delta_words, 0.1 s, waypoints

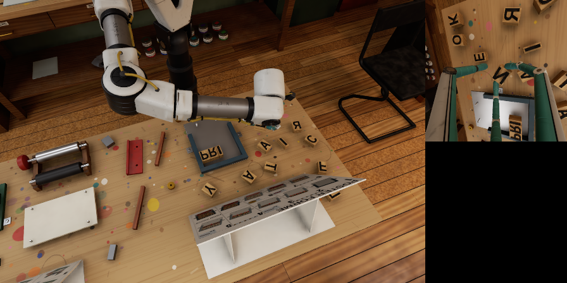R 160 771 587, 9 94 33, -26 34 -90, 47, tips 0 -30 200, 26 15 199, -26 15 200. Base. Camera 839, -2 84 54, 100 3 0

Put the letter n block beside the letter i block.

R left 38 near 21 tipnear 1 cw 16 close 15t500500500i495499499m503499500 B500500500
